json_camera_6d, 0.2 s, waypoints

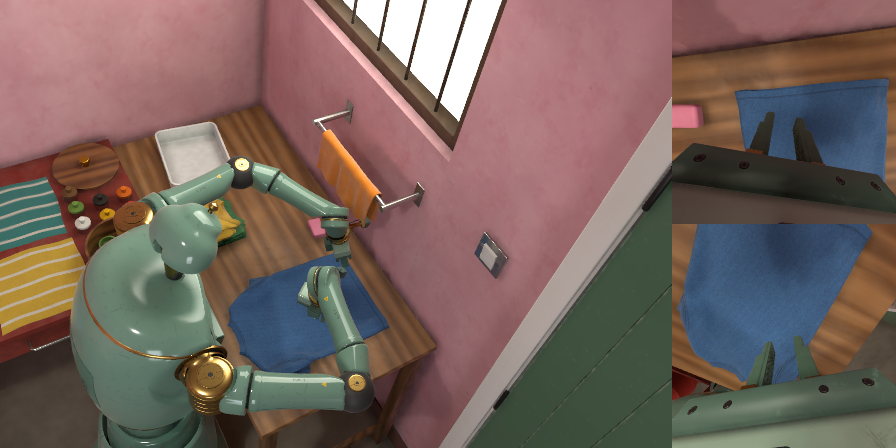R -51 250 1776, -10 51 85, 91 39 -13, 27. L 24 105 1960, 13 58 80, 17 79 -59, 28. Base. Camera 1672, 12 -63 -77
{"right": {"position": [-0.051, 0.250, 1.776], "rotation": [0.400, -0.764, 0.506, 0.911, 0.394, -0.126], "gripper": 0.027}, "left": {"position": [0.024, 0.105, 1.960], "rotation": [0.977, -0.214, -0.007, 0.168, 0.787, -0.594], "gripper": 0.028}, "base": [0.000, 0.000, 0.000]}

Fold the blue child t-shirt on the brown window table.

{"right": {"position": [-0.080, 0.246, 1.770], "rotation": [0.519, -0.684, 0.512, 0.849, 0.484, -0.215], "gripper": 0.027}, "left": {"position": [0.025, 0.114, 1.952], "rotation": [0.945, -0.314, 0.095, 0.311, 0.765, -0.564], "gripper": 0.028}, "base": [0.000, 0.000, -0.001]}
